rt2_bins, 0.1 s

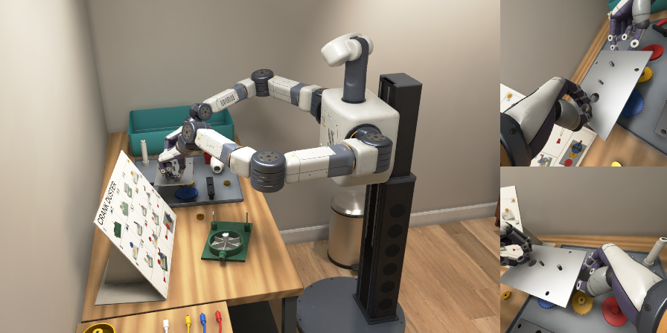R 643 -250 110, 7 69 -72, 99 -10 0, 9, tips 14 30 124, 15 65 125, 7 43 72, -10 41 64, -21 39 58. L 659 -74 128, 5 -2 -100, -79 60 -5, 16, tips 16 -32 123, 24 -62 124, 5 -64 125, -10 -43 56, -22 -42 51. Base. Camera 677 1453 926, -16 -88 -45, -98 20 -2

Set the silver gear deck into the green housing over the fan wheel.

0 120 142 129 128 128 125 228 128 128 128 128 128 128 128 128 128 128 128 128 128 128 128 122 142 129 128 129 127 252 128 128 128 128 128 128 128 128 128 128 128 128 128 128 128 128 128 128
